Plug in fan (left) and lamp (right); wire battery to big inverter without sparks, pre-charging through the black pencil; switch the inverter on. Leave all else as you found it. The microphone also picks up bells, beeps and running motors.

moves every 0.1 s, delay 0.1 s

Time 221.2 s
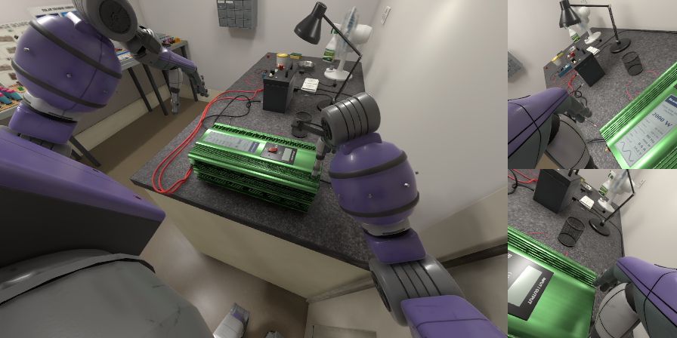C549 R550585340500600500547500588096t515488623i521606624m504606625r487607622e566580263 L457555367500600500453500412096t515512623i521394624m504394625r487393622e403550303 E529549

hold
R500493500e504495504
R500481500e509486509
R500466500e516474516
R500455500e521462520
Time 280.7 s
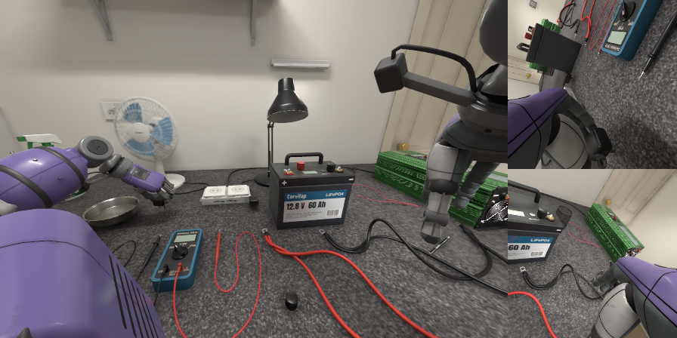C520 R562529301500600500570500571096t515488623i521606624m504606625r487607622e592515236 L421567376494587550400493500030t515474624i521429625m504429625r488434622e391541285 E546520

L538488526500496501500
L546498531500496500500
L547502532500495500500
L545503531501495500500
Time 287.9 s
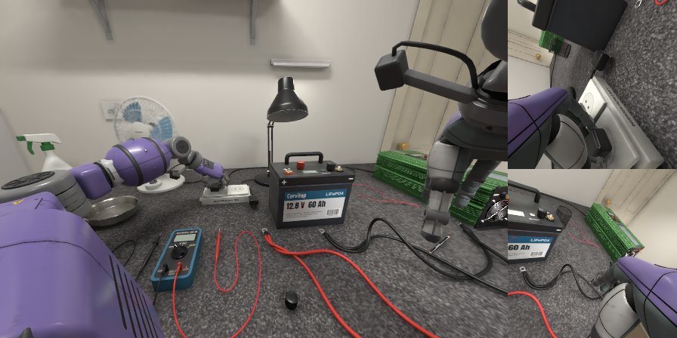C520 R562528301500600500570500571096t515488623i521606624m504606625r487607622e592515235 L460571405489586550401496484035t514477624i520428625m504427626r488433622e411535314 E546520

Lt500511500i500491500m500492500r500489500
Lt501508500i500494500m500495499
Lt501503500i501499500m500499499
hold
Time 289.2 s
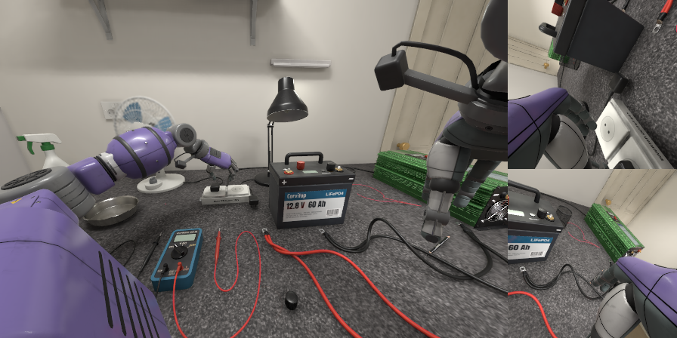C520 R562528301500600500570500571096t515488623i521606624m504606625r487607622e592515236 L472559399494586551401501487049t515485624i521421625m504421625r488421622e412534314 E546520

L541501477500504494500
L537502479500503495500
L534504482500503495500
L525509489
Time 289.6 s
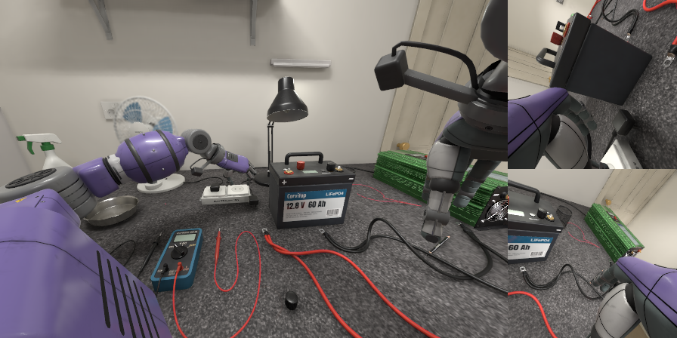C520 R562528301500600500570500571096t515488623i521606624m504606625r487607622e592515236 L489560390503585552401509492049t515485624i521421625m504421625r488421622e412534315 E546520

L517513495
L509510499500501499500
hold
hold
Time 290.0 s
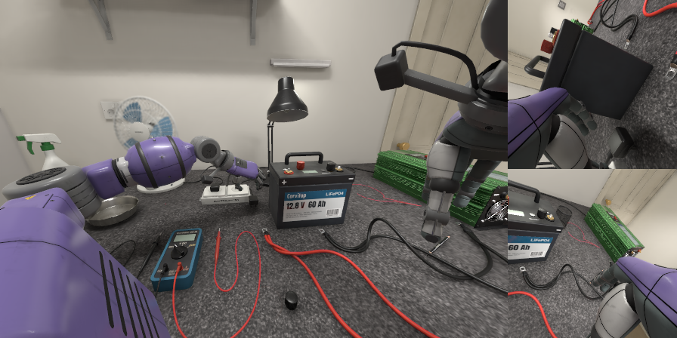C520 R562528301500600500570500571096t515488623i521606624m504606625r487607622e592515235 L496564388506585552401511494049t515485624i521421625m504421625r488421622e414534316 E546520

hold
L502506500499500500500t500497500i500501500r500501500
L505514501t501491500i500505500m500502500
L508522502499499500500t500497500i500502500m500501500
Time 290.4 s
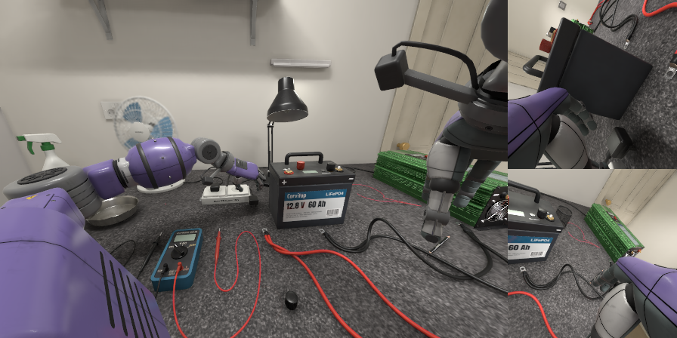C520 R562528301500600500570500571096t515488623i521606624m504606625r487607622e592515236 L496566388506586551401511494047t515483624i521422625m504421625r488422622e414534316 E546520

L508525502t500491499i500505499m500503500r500503500
L505523501t500501500i500501500m499500500
L502516500t500494499i500505500m500502500r500506500
L501509500t501486497i500509499m500504499r500506500
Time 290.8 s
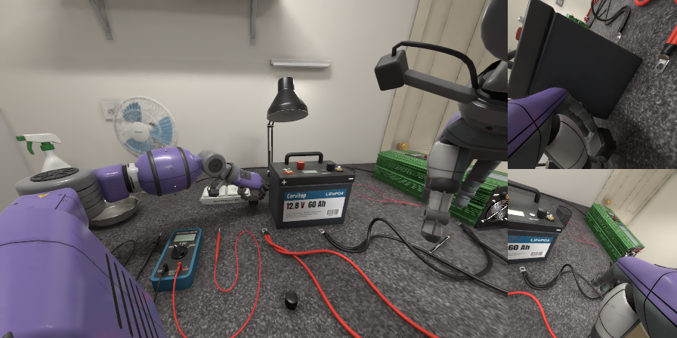C520 R562528301500600500570500571096t515488623i521606624m504606625r487607622e592515235 L499575389506586551401511493038t515477624i521426625m504423625r488425622e415535318 E546520

L501503500t502475492i499515496m500508498
L501501500t503476492i499515496
Lt503476493i499517496m500507499r500502500
Lt503477493
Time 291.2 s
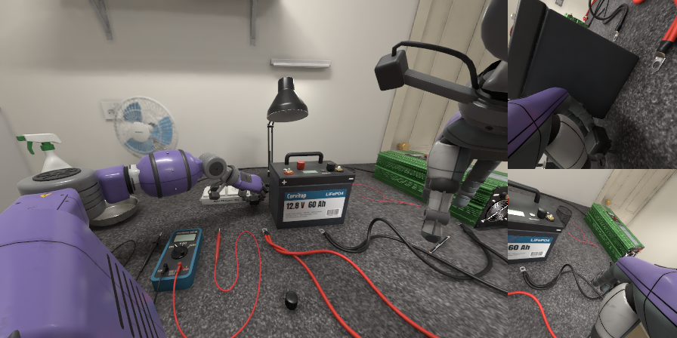C520 R562528301500600500570500571096t515488623i521606624m504606625r487607622e592515235 L499576389506586551401511493031t515473623i521428625m504426624r488430622e416535318 E546520

hold
hold
L499489500
L498475501
L495462503
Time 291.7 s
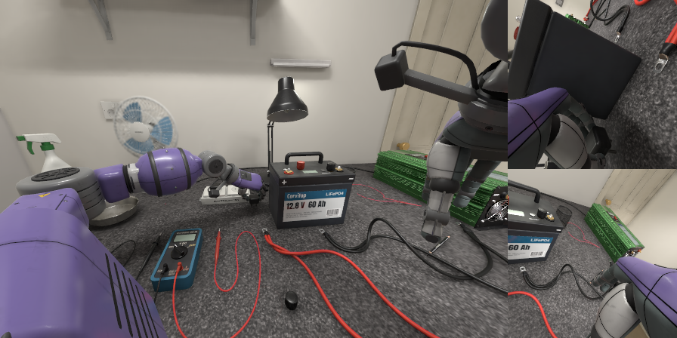C520 R562528301500600500570500571096t515488623i521606624m504606625r487607622e592515235 L499571389506586551401511493031t515473623i520428625m504427625r488431622e416534318 E546520

L491457508
L482469521
L474487534500501500500
L471500538
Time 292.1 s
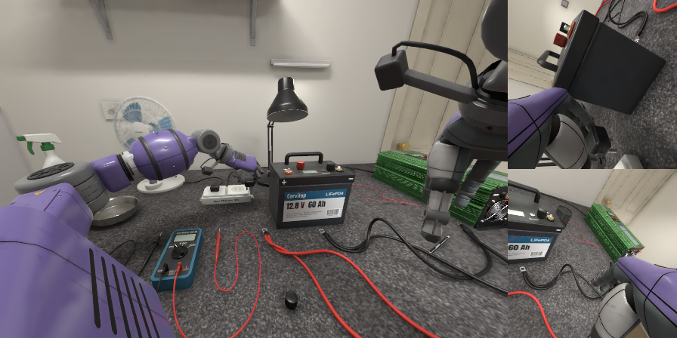C520 R562528301500600500570500571096t515488623i521606624m504606625r487607622e592515236 L493559395506586551401511493031t515473623i521428625m504427625r488431622e416533319 E546520

L474506534
L482511524
L489514514
L495511507500500501500
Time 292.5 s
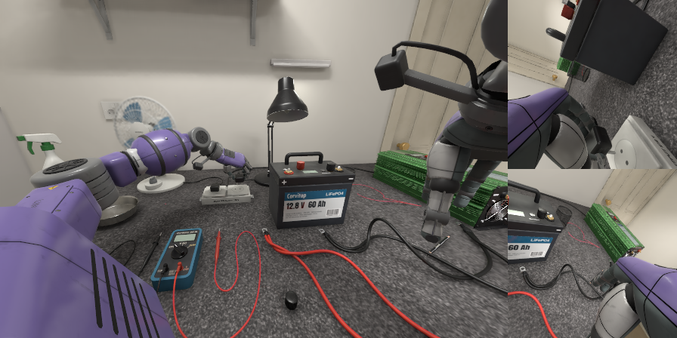C520 R562528301500600500570500571096t515488623i521606624m504606625r487607622e592515236 L483562407507586550401511494031t515473623i521428625m504427625r488431622e420531321 E546520

hold
hold
hold
hold
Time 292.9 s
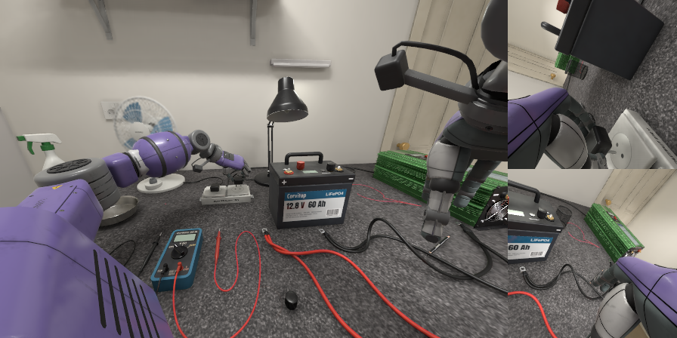C520 R562528301500600500570500571096t515488623i521606624m504606625r487607622e592515236 L483564408506586550401511494031t516473623i521428625m504427625r488431622e421532321 E546520

hold
hold
L499502501
L498504501500501500500
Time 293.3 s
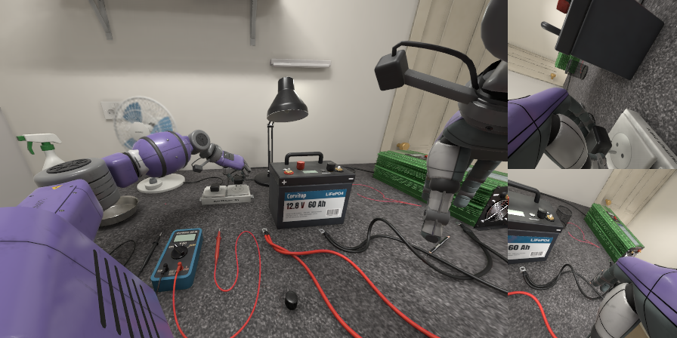C520 R562528301500600500570500571096t515488623i521606624m504606625r487607622e592515236 L483564408506586550401511494031t516473623i521428625m504427625r488431622e421532321 E546520

L497505500500502500500
L498504500
L499504500t501477493i500518495m501507498
L500505501
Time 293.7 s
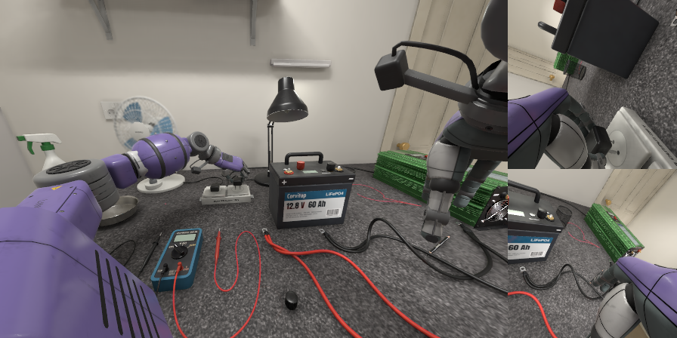C520 R562528301500600500570500571096t515488623i521606624m504606625r487607622e592515236 L482566408507586550401511495031t516473623i521428625m504427625r488431622e420532321 E546520

L500506501
L500506500
L500506500
L500508500
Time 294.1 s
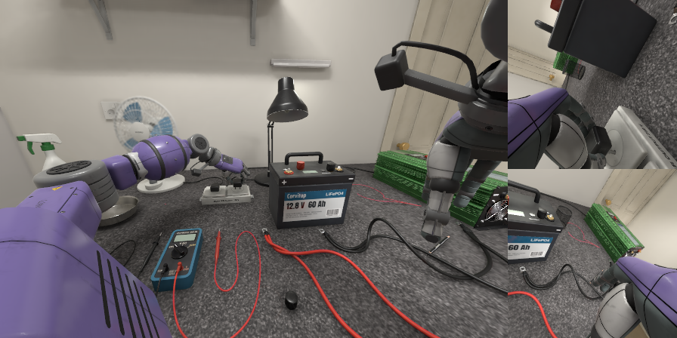C520 R562528301500600500570500571096t515488623i521606624m504606625r487607622e592515236 L482567408507586551401511495031t515473624i521428625m505427625r488431622e420532321 E546520

L500509501
L500511501
L500510501
hold
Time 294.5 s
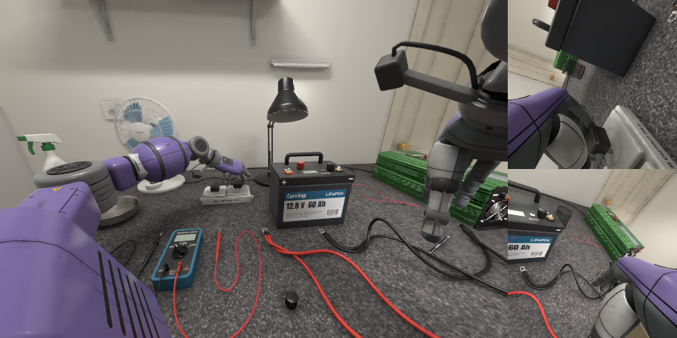C520 R562528301500600500570500571096t515488623i521606624m504606625r487607622e592515236 L482568408507586551401511495030t515473624i521428625m504427625r488431622e420533321 E546520

hold
hold
L500504500t502476492m500507498
L500506500t503466486i499524493m500510497
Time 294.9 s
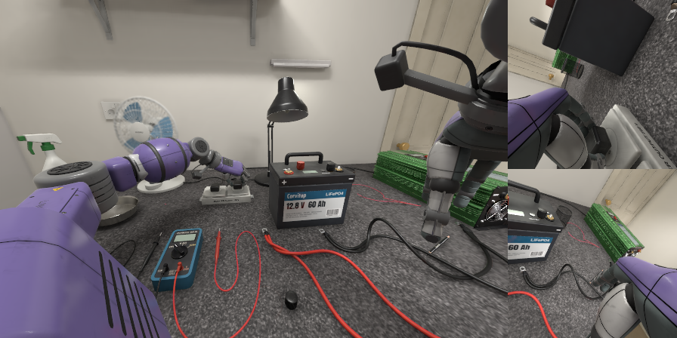C520 R562528301500600500570500571096t515488623i521606624m504606625r487607622e592515236 L482570408507586551401511495031t515473624i521428625m504427625r488431622e420533321 E546520

L500508500t503465485i499525492
L500510500t504463484i500527491m500513496r500502500
L500512500
L499514500
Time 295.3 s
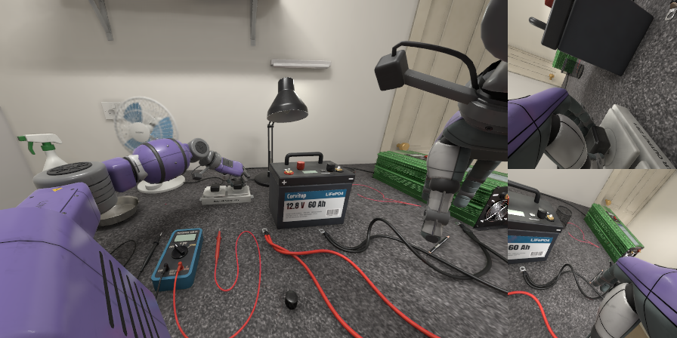C520 R562528301500600500570500571096t515488623i521606624m504606625r487607622e592515236 L482570409507585551401512495030t514472623i521428625m503427625r488433622e420533321 E546520

L499516500t505463483i499526492m501512497
L499518500
L499520500
L500521500
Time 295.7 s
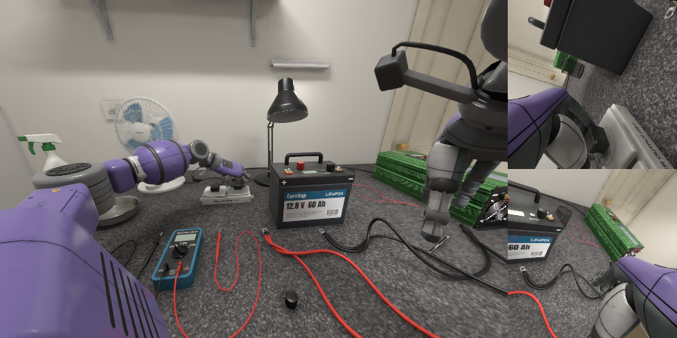C520 R562528301500600500570500571096t515488623i521606624m504606625r487607622e592515236 L482571409508585552401512495030t513472623i520427625m503427625r488433622e419533321 E546520

L499523500
L499522499
L500524499
L500526499
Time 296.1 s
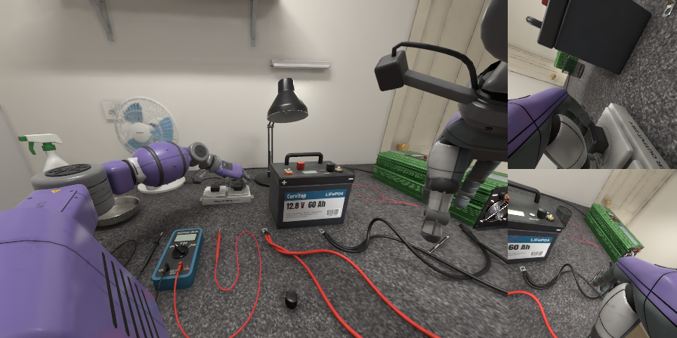C520 R562528301500600500570500571096t515488623i521606624m504606625r487607622e592515236 L482572409509585553401514494030t513471623i520427625m503426625r487433622e419534321 E546520

L499528499
L499529500
L501502503499500500500
hold
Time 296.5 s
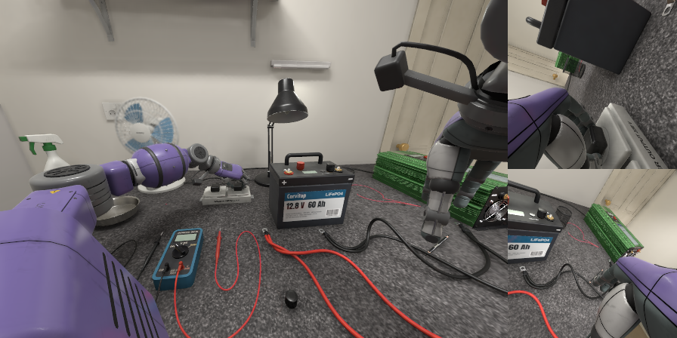C520 R562528301500600500570500571096t515488623i521606624m504606625r487607622e592515237 L482572409509584553401514494029t512471622i520427625m503426625r487432622e419534321 E546520

hold
L501504501500501501500
hold
hold
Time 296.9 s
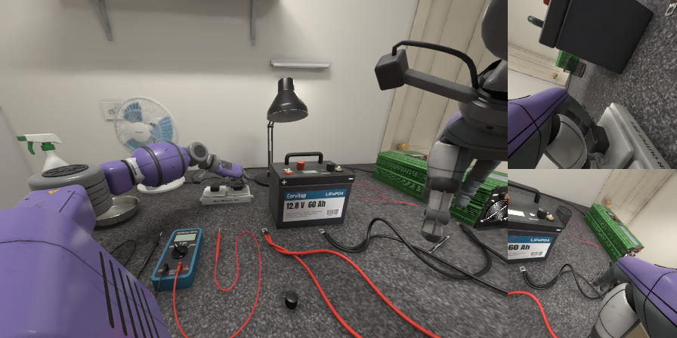C520 R562528301500600500570500571096t515488623i521606624m504606625r487607622e592515236 L482572409508584553401514493030t514471623i521427626m504426625r488433622e418534320 E546520

L501499502
L501494502
L501494501
hold
L501495501
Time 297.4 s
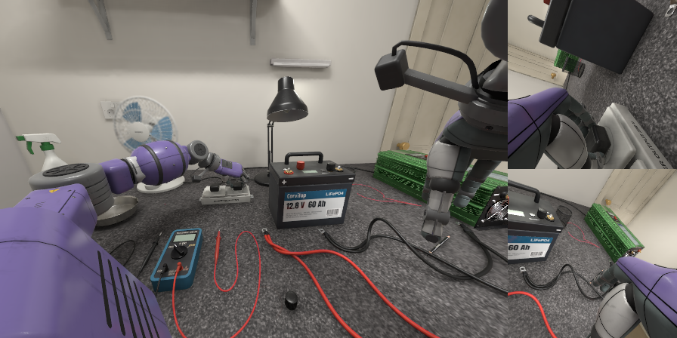C520 R562528301500600500570500571096t515488623i521606624m504606625r487607622e592514235 L481571408508585552401513494030t515472623i522427626m504426626r488433622e418533320 E546520

hold
L500499499500500500500
hold
L500499500
hold
L500500500500500500500
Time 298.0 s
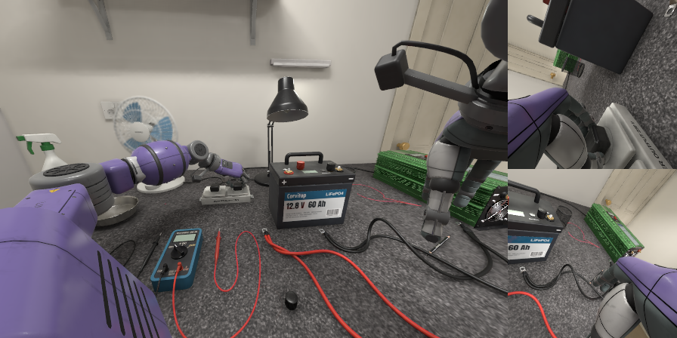C520 R562528301500600500570500571096t515488623i521606624m504606625r487607622e592515235 L482571408507585552401512494030t515472623i522427626m504426626r488433622e419533320 E546520

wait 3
Lt503465485i499525492
Lt501482494i499513497m500506498
Lt500501500i499500500m500500501
Li500499500m500499500r500499500
Lt500501500i500499500m500498500r500498500
Lt500501500i500498500r500497500
Lt500502500i500497500m500497500r500496500
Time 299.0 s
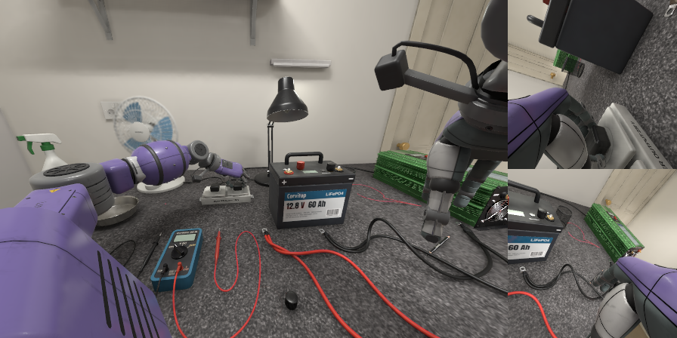C520 R562528301500600500570500571096t515488623i521606624m504606625r487607622e592515235 L482571408507585552401512494035t515474623i521425626m504424626r488432622e419533320 E546520

Lt500513500i500492499m500492499r500488500
Lt500516501i500490500m500489500r500486500
Li500494500m500493500r500488499
Lm500498500
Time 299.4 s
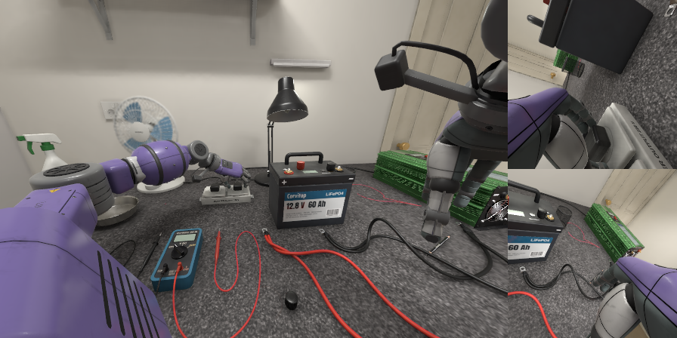C520 R562528301500600500570500571096t515488623i521606624m504606625r487607622e592515235 L481571408507585552401512494057t515487624i521415626m504415626r488419622e419533320 E546520

Lm500502499
hold
Li500501500m500501500
hold
L500491500501500499500
L500478501
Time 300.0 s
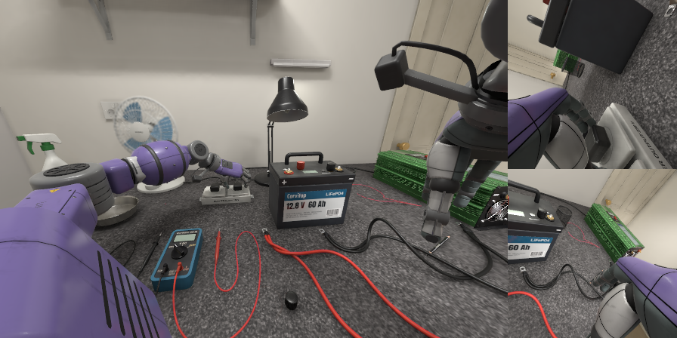C520 R562528301500600500570500571096t515488623i521606624m504606625r487607622e592515235 L482571408507585552401512494060t515491624i521416626m504416625r488415621e419533320 E546520

L500467496
L500461488
L499462477
L498466468
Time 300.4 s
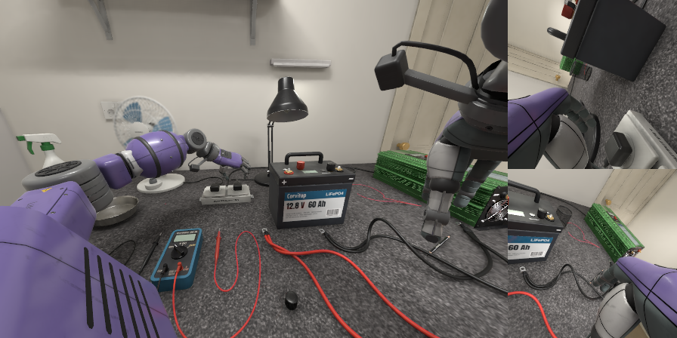C520 R562528301500600500570500571096t515488623i521606624m504606625r487607622e592515235 L482559406508585553401513494060t515491624i521416626m504416625r488415621e417532319 E546520

L497475469
L498483476
L499491485
hold
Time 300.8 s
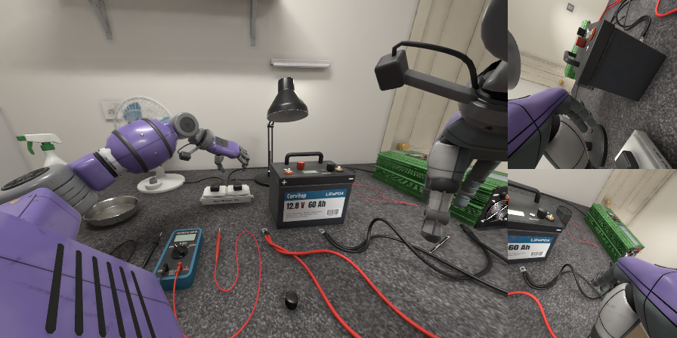C520 R562528301500600500570500571096t515488623i521606624m504606625r487607622e592515236 L481547394508584553401513494060t515491624i521416626m504416625r488415621e412534315 E546520

hold
L501500500
hold
hold
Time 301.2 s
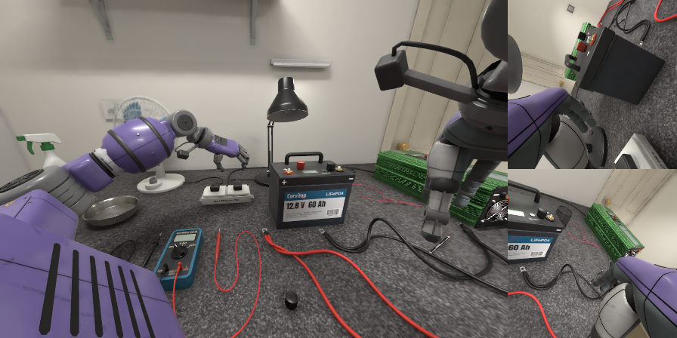C520 R562528301500600500570500571096t515488623i521606624m504606625r487607622e592515235 L481547392508585553401513494060t515491624i521416626m504416625r488415621e411534314 E546520

hold
L500500499
L501500498499501499500
L502499496
L502499495499501500500
L503499494498501500500
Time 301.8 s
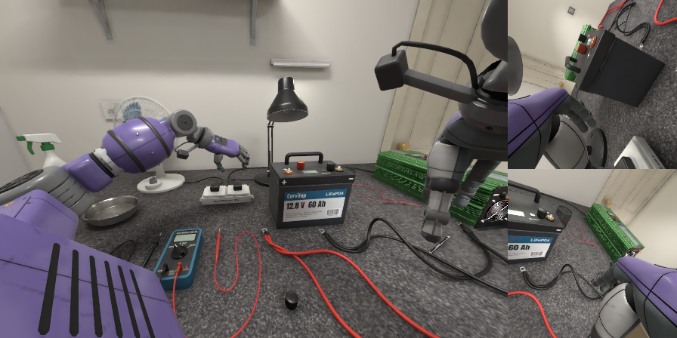C520 R562528301500600500570500571096t515488623i521606624m504606625r487607622e592515235 L482546391509585552401514495060t515491624i521416626m504416625r488415621e411534314 E546520

L504498493497501499500
L504498491497501499500
L504498490497502500500
L505498489497502500500
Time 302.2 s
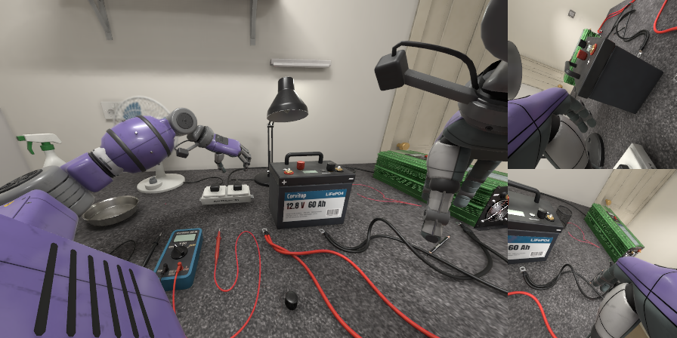C520 R562528301500600500570500571096t515488623i521606624m504606625r487607622e592515235 L483546388511587549401515495060t515491624i521416626m504416625r488415621e411534314 E546520

L506498488496503499500
L505498487496503499500e500502500
L505498486496502500500e500501500
L506497484496503500500e500500500
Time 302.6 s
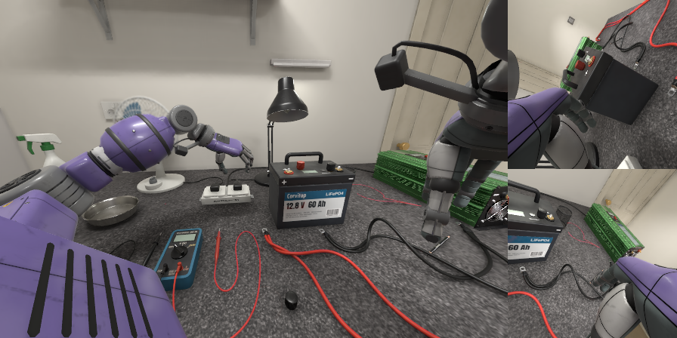C520 R562528301500600500570500571096t515488623i521606624m504606625r487607622e592514235 L486545382513589543401515499060t515491624i521416626m504416625r488415621e411534314 E546520

L507496483496503500500e500499500
L506496483495503500500e501499501
L507496482495504501500e501498501
L507496482495504501500e501498501
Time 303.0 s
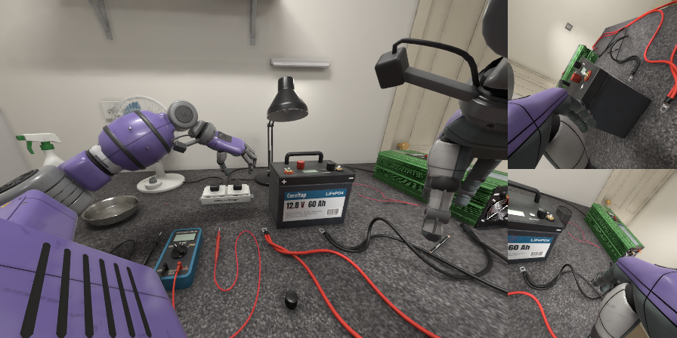C520 R562528301500600500570500571096t515488623i521606624m504606625r487607622e592514236 L488543376515591538401515501060t515491624i521416626m504416625r488415621e411534314 E546520

L506497481496504501500e501498501
L506496480496504501500e500499500
L505496480496504502500e501498501
L505496481496504502500e502497501
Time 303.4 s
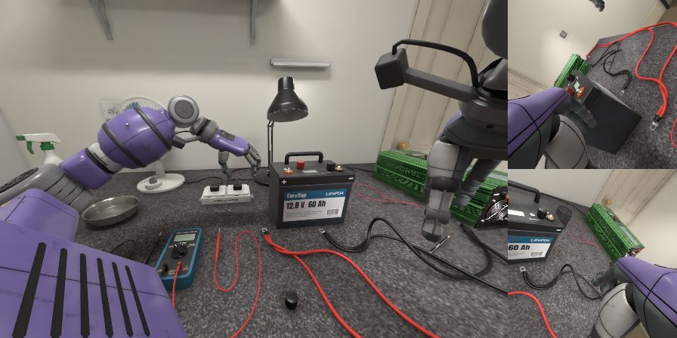C520 R562528301500600500570500571096t515488623i521606624m504606625r487607622e592514235 L491542367515594531401514506060t515491624i521416626m504416625r488415621e411533314 E546520

L504496481496504502500e502497501
L504495480496504503500e502497502
L503495480497504503500e502497502
L503496482497504503500e502497502
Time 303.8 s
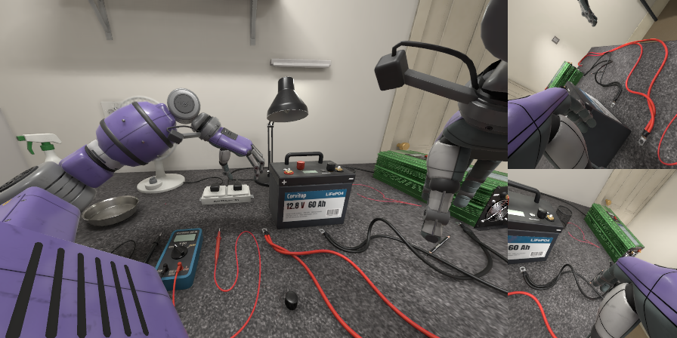C520 R562528301500600500570500571096t515488623i521606624m504606625r487607622e592515235 L493540359514596525401511511060t515491624i521416626m504416625r488415621e412532315 E546520

L502496482497504503500e502497501
L501496482497504503500e502497501
L501496483498503503500e502497501
L500496485499503504500e502497501
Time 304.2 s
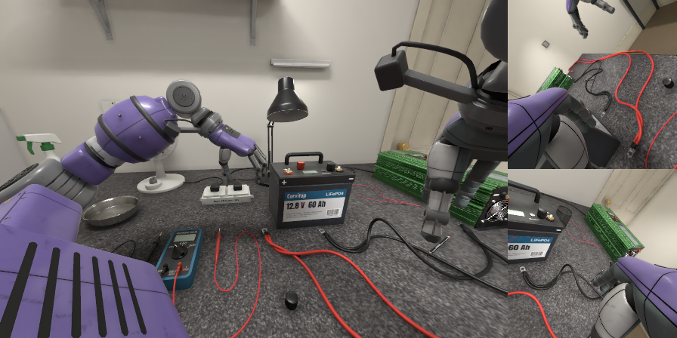C520 R562528301500600500570500571096t515488623i521606624m504606625r487607622e592515235 L494539351511597520402507517060t515491624i521416626m504416625r488415621e413531315 E546520

L499496485499503504500e502497502
L499497486499503504500e502497501
L499497487499502504500e502497501
L498497488499502503500e501497501
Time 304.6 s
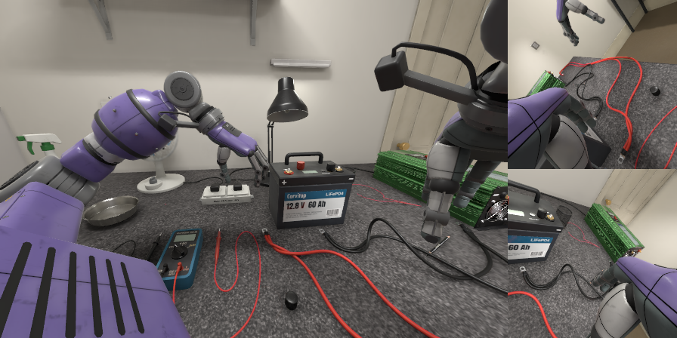C520 R562529301500600500570500571096t515488623i521606624m504606625r487607622e592515235 L494537344506598519402502521060t515491624i521416626m504416625r488415621e413530316 E546520

L498498489499502503500e501497500
L498498490499501503500e501497500
L498498492499501503500e501498501
L498498493500501503500e501498500
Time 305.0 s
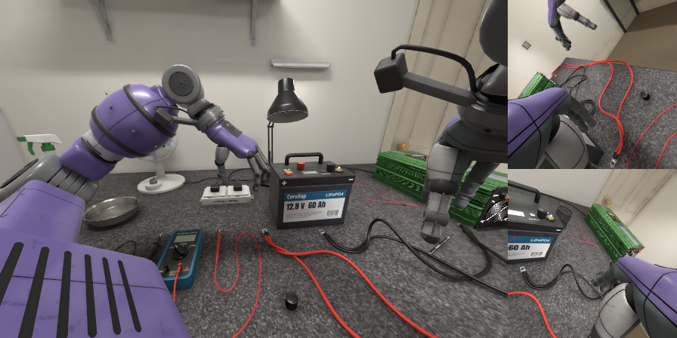C520 R562529301500600500570500571096t515488623i521606624m504606625r487607622e592515235 L493537339501598517403497523060t515491624i521416626m504416625r488415621e414529316 E546520

L498499494500501502500e501498499
L498499495500501502500e500498499
L498499496
L499499497
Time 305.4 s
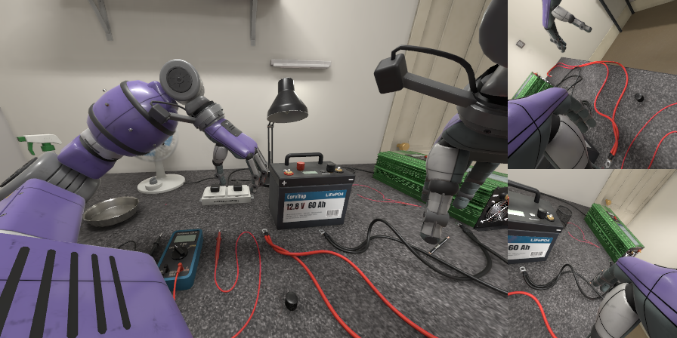C520 R562529301500600500570500571096t515488623i521606624m504606625r487607622e592515235 L492536337499598517403495525060t515491624i521416626m504416625r488415621e414529316 E546520

hold
L500500499e501499499
L500500500500500501500
hold
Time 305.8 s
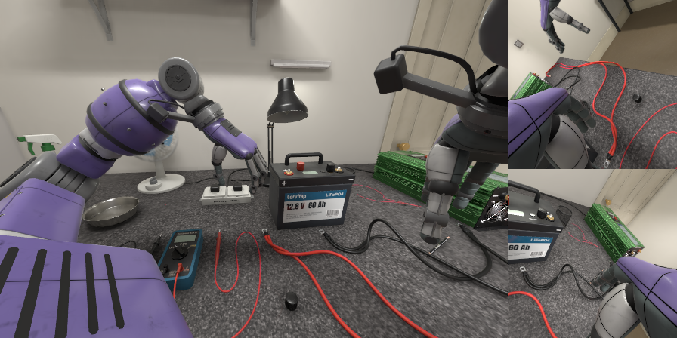C520 R562529301500600500570500571096t515488623i521606624m504606625r487607622e592515235 L492536336498598517403494525060t515491624i521416626m504416625r488415621e414528316 E546520

hold
R508499490501497498500e510494483 L496500495t500498500m500501500r500501500
R516498479502495496500e518486465 L493500489t500494500i500506500m500507500r500507500
R525496467504492494500e524483446 L492499486i500510500m500505500r500505500
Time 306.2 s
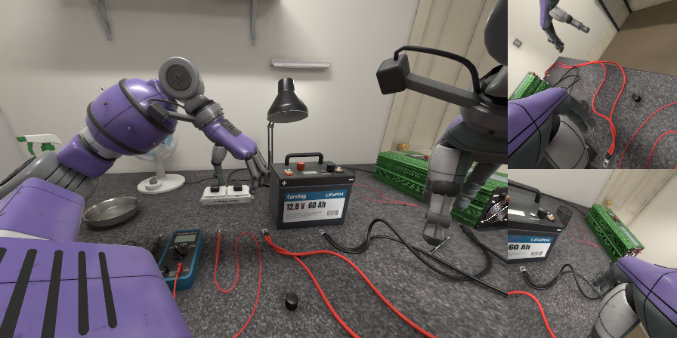C520 R563529299501600500569499573096t515488623i521606624m504606625r487607622e594514233 L491536335497598517403493525060t515491624i521416626m504416625r488415621e414529316 E546520

R531495459504490493500e525486433 L492500487t500495500i500504500m500505500r500505500
R534495456504489493500e522495428 L492500488t500496500i500504500m500505500r500505500
R534496455504488493500e518508430 L491500488t500496500
R535496455504488493500e514519433 L492500488t500501500i500502500m499500500
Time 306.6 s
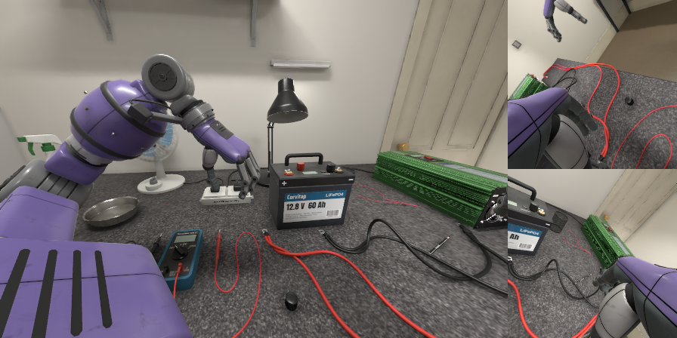C520 R576527284510599507558488581096t515488623i521606624m504606625r487607622e604509207 L488536330498598517403493525046t515484624i521423626m504423625r488422621e411532314 E546520

R535496456504489493500 L494500490t501491499i499507499m500503499
R535496456504489492500 L495500492500501500500t500499500i500501500m500501500
R535496456504489492500 L496500494t500493499i500504499m500503499
R531496459504490493500 L496500494t500502500i500497500m500499500
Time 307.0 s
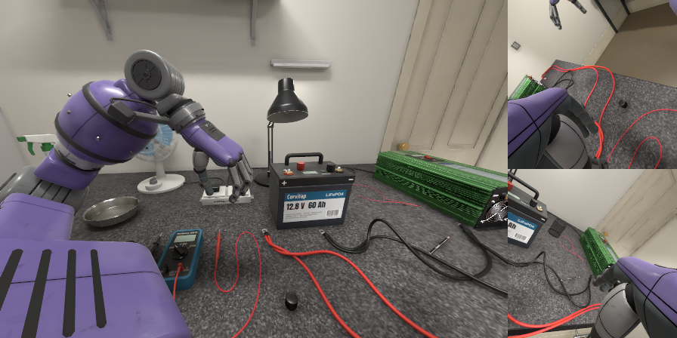C520 R591525266519597517541476588096t515488623i521606624m504606625r487607622e608518178 L485536325498598518403493525036t515479624i521429625m504426625r488425621e410534313 E546520

R528497464504492494500 L496500495m500499500
R523497471503493495500 L496500495t500503501
R517498479502495496500 L497500495
R510499488501497498500 L498500497
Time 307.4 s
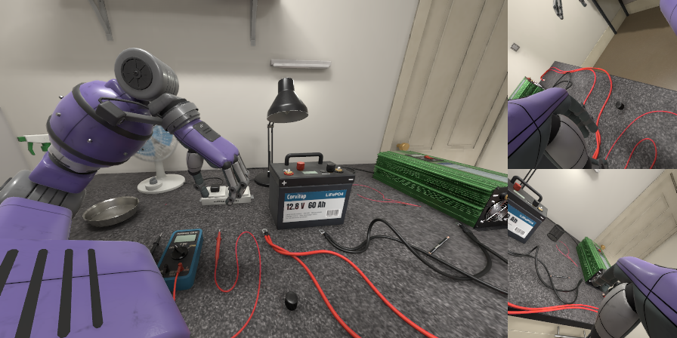C520 R605524250526593526525467591096t515488623i521606624m504606625r487607622e602527152 L483536323498598517404494526040t515481624i521426625m504425625r488425621e409536312 E546520

hold
hold
R500500501
hold
